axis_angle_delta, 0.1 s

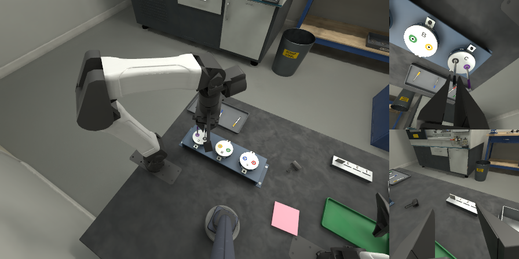R 283 -368 128, 80 53 -27, 58 -80 14, 75. L 219 178 116, 23 9 -97, -34 94 1, 14. Camera -99 36 633, 48 28 -83, 51 -86 0

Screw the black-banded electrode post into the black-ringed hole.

right rotation: -0.39 0.19 -0.90 0.1
left position: -0.1 0.0 0.1; rotation: 0.01 -0.01 1.00 24.1
